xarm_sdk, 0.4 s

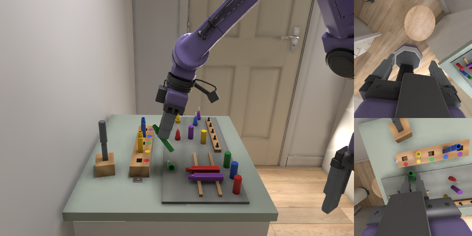R 494 -468 109, 23 -15 -96, -55 -84 0, 17. L 475 -7 165, 0 0 -100, 0 -100 0, 94. Camera 834 57 421, -54 -74 -40, -82 58 3
right.set_servo_cartesian([493.7, -468.4, 108.9, -179.9, -15.9, -33.4])
right.set_gripper_position(152)
left.set_servo_cartesian([475.1, -6.7, 164.9, 180.0, 0.0, 0.0])
left.set_gripper_position(850)

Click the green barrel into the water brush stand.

right.set_servo_cartesian([497.8, -528.7, 105.3, -180.0, -35.9, -33.8])
right.set_gripper_position(0)
left.set_servo_cartesian([474.9, -7.1, 165.0, 180.0, 0.0, 0.0])
